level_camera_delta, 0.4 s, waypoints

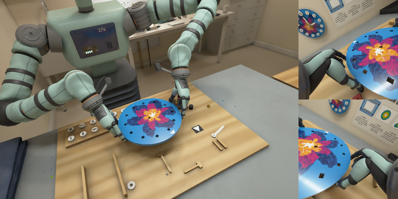R -138 399 348, 32 94 13, 40 -1 -92, 48, tips 13 -2 103, 13 81 104, 5 37 62. L 57 400 432, -31 94 -14, -40 1 91, 49, tips 13 3 104, 13 -81 104, 5 -37 62. Base. Camera 480, -7 62 78, 99 10 0

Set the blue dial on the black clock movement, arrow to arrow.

R548500579501519501499t504500500i502498500m500500500 L555500546501520500499t505499500i501501500m500500500 B500500500
